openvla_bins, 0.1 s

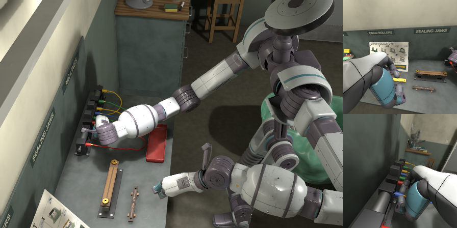R -388 93 1931, -44 47 77, 13 -81 57, 0, tips 24 46 132, 27 73 135, 9 56 79. L -8 269 1363, -21 37 90, 93 -20 30, 11, tips 24 -36 133, 26 -80 135, 9 -55 93. Base. Camera 1464, 5 -73 -68

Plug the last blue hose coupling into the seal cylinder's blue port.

127 128 128 128 128 128 0 128 128 128 128 128 128 128 128 128 128 128 128 128 128 128 25 128 128 128 128 128 128 128 128 128 128 128 128
